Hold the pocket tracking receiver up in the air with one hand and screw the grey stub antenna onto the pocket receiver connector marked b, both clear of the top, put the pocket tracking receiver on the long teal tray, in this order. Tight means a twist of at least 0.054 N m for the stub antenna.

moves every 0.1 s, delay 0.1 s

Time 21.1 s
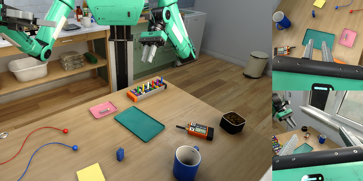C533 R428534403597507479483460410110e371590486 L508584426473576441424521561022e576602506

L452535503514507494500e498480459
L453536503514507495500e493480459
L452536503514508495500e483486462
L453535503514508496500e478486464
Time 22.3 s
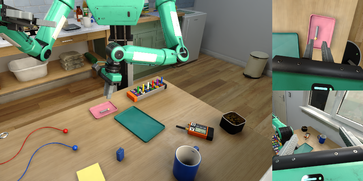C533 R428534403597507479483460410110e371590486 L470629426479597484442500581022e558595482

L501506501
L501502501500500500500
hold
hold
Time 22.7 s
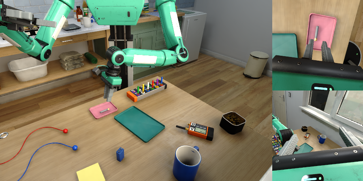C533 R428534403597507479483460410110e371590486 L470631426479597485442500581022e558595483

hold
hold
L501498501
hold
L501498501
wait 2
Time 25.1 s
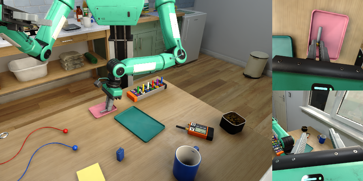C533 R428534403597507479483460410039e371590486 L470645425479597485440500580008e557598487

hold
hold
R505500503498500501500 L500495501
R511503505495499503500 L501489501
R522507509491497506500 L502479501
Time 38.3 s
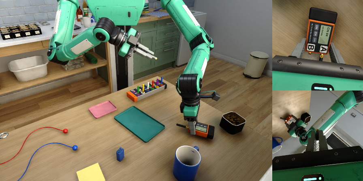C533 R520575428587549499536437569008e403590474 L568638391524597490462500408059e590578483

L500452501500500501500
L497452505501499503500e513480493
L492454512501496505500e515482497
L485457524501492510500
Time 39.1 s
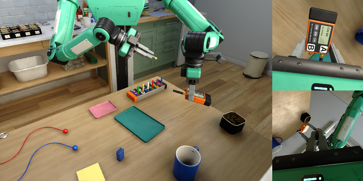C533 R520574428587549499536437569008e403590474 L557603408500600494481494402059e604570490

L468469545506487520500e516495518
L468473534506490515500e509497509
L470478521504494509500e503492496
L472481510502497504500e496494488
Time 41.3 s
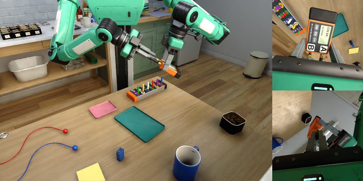C533 R522576428586550498538438569008e404591474 L533585425474597500500500400059e607565489

R500500501
hold
hold
R499499501519511499500
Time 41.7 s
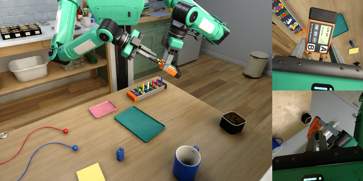C533 R522577428586550498537438569008e404590474 L533585425474597499500499400059e607565489

R499499501539523499500e516511511
R499499501548529499500
R500499501548529499500e522514515
R499499501548528498500
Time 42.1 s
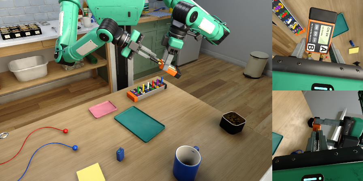C533 R522577428586551499551414504008e411595479 L533585425474597499500499400059e607566489

R499499501548529498500e523512517
R499499501547529499500
R499499501548529499500e527509517
R499499501548529499500
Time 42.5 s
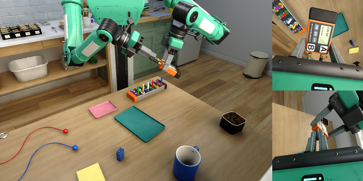C533 R522577428586550498535437430008e421600486 L533585425474596500500499400059e607566489

R499499501549529499500e530506517
R499499501549529499500
R499500501548528499500e515502508
R499499501547528499500e501499499
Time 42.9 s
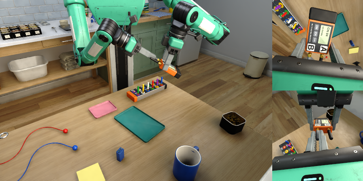C533 R522577428586550498497502400008e431602492 L534585425473596500500500400059e607566489

R498499501548528499500e496498496
R498499501549528499500e499499497
R499499501549528499500e501499498
R500499501549528499500e499499497
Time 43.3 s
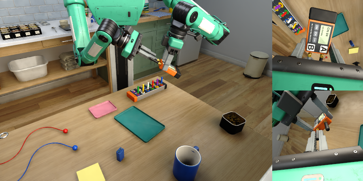C533 R522577428587550498462564433008e430602492 L533585425474596500500500400059e606566489

R499499501548528499500e497498497
R499499501548528499500e503499500
R498499501549528499500e504499500
R499499502549529499500e501499498
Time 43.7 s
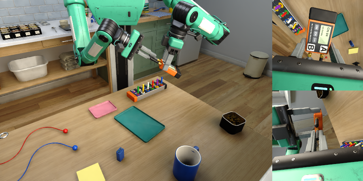C533 R522577428586550498450586509008e431602492 L533585425474597500501500400059e606566489

R499499501548528499500e501499498
R499499501549528499500e502499499
R499499501549528498500e499499497
R499499501549529498500e497499497
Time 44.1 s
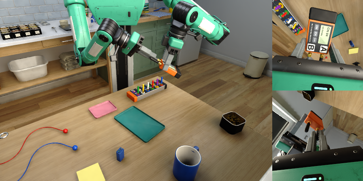C533 R522577428586550498470554578008e431602492 L534585425474597500500500400059e606566489

R498499501549528499500e500499498
R498498501548528499500e502499499
R499499501545526499500e504500501
R499499501528517499500
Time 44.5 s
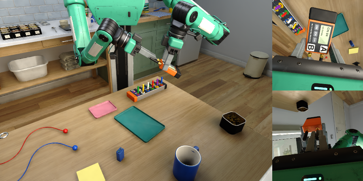C533 R522577428586551498509489599008e431602492 L533585425474597500500500400059e606566489

R499499501511506499500
hold
Re497499497
hold
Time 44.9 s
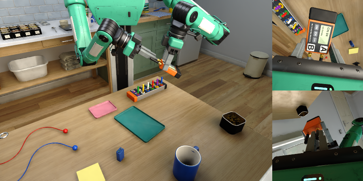C533 R522577428586551499514479597008e432602493 L533585425474597500500500400059e606566489

hold
R499499502480489500510
R499499502461478501507
R498499501453473501500
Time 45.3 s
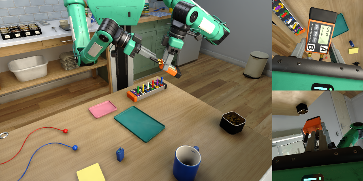C533 R523577428586551498499506600008e426601489 L534585425474597499500499400059e606566489

R498499501453472501500
R499499501452472501500
R499499502452472501500e478490484
R499499502453472501500
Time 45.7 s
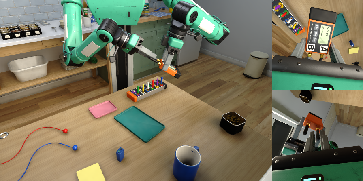C533 R522577428586550498463566565015e415598482 L533585425474597500500500400059e607566489

R499499502453473501500
R499499501453473501500
R498499501453472501500
R498499501452472501500
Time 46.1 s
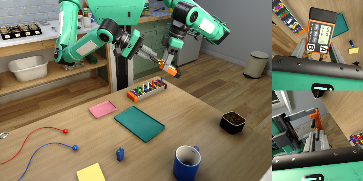C533 R522577428586550498450586492015e407592476 L533585425474597500500500400059e607566489

R499499501452472501500
R499499502452472501500e488487489
R499499501453472501500
R499499502453473501500
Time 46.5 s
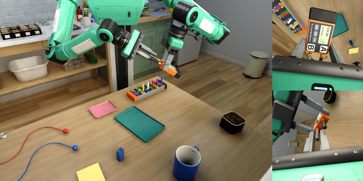C533 R522577428586551498467554423015e401587471 L533585425474597500500500400059e607565489

R498499501453473501500
R498499501453472501500
R499499501452472501500
R499499501452472501500
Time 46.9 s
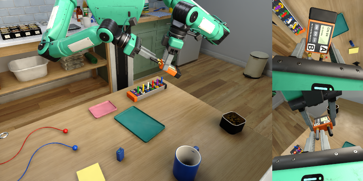C533 R522577428586550498504489401015e395581466 L533585425474597500500500400059e607565489

R499499502453472501500
R499499501453472501500e494488491
R499499501453472501500
R498499501452472502500
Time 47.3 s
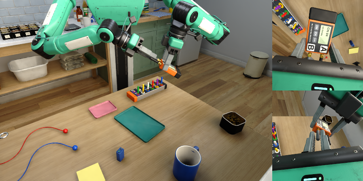C533 R522577428586550498539432438015e392575462 L533585425474597500500500400059e607566489

R498498501456474501500
R499499502472483501500
R499499502489494500500
hold
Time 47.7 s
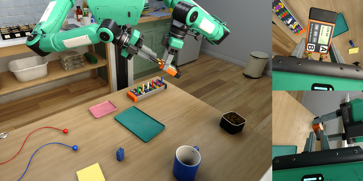C533 R522577428586551498550415483015e390571460 L533585425474597500500500400059e607566489

R499499501
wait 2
R499499501519511500485
R499499501538522499500
R499499502545527498500
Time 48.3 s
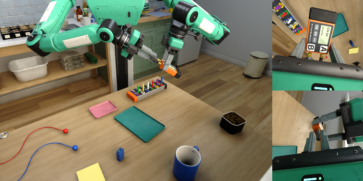C533 R522577428586551498546420463008e391573461 L533585425474597500500500400059e607566489

R499499502546527499500
R499499502546527499500
R499499501546527499500
R499500501546527498500e512516511
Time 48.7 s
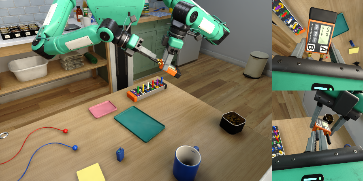C533 R522577428586551498519464408008e394579464 L533585425474596500500500400059e607566489

R499499501547527499500
R499499502547527499500
R499499502546527499500
R499499502546527499500
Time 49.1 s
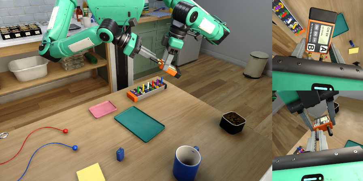C533 R522577428586550498480531407008e399585469 L533585425474596500500500400059e607566489

R499499501546527499500e515515512
R499499501547528499500
R499499501546527499500
R499499501546527499500
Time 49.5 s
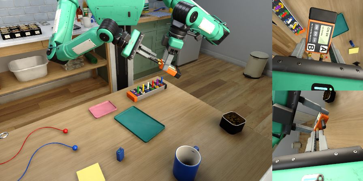C533 R522577428586550498453579460008e405591474 L533585425474597500500500400059e607566489

R498499501546527499500
R498499501546527499500
R499499501547527499500e521512515
R499499501546527499500
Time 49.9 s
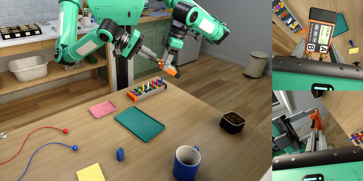C533 R522577428586550498453581536008e412596480 L533585425474597500500500400059e606566489

R499499501546527499500
R498499501547528499500
R498499501546527499500
R498499501546527499500e528507516
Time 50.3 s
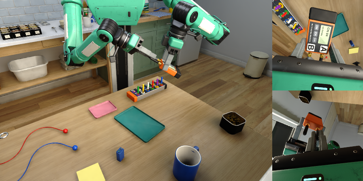C533 R522577428586550498481536591008e422600486 L533585425474596500500500400059e606566489

R499499501543525499500
R499499501527516499500
R498499501510506500500
hold
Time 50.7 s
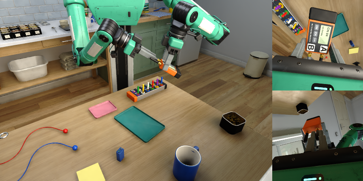C533 R523577428586550498509488599008e429602491 L534585425474597500500500400059e606566489

R498499501500500500500
R499499501497498500510
R499498502480489501507
R499498502463479501500
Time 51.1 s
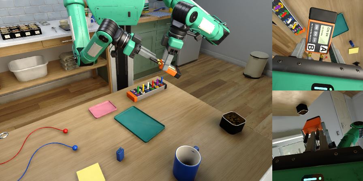C533 R522577428586550498507491599017e427602490 L533585425474597500500500400059e607566489

R498499501454474501500
R498499501454473501500
R499499501453472501500e478490483
R499499501453472501500
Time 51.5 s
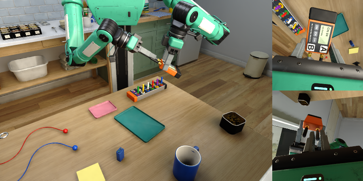C533 R522577428586550498471552580015e416598483 L533585425474597500500500400059e607566489

R499499502453473501500
R499498502453473501500
R499499501453473501500
R498499501454473501500
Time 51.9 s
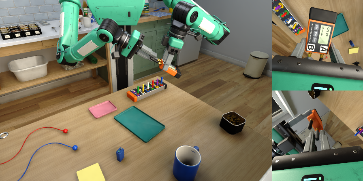C533 R522577428586550498450586514015e408593476 L533585425474597500500500400059e607566489

R498499501453472501500
R499499501453472501500e487488488
R499499501453473501500
R499499502454473501500
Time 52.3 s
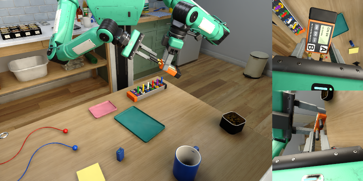C533 R522577428586550498459568440015e401588471 L533585425474597500500500400059e607566489

R498499501453473501500
R499499502453472501500
R499499502453472501500
R499499501453473501500
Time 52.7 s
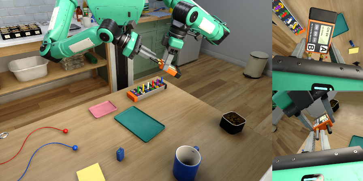C533 R522577428586551498492511401015e396581466 L533585425474597500500500400059e607566489

R499499501454473501500
R498499501453472501500
R499499501453472501500
R499499501453473501500
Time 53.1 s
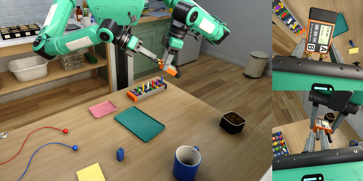C533 R522577428586550498530447421015e392575462 L533585425474597500500500400059e607566489

R499499502454473501500e495489493
R499499502453472502500
R499498501453472501500
R498499501456474501500
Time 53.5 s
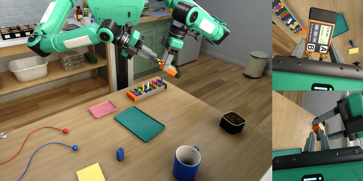C533 R523577428586551498550414487015e390570459 L533585425474597500500500400059e607566489

R498499501472484501500
R499499502489494500500
R499499502498499500500
hold
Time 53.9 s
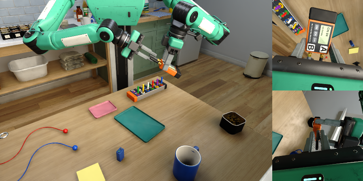C533 R522577428586550498549417526015e389568458 L533585425474597500500500400059e607566489

R499498501503502500485
R499499501519511499500
R499499501536521499500
R499500501545526499500
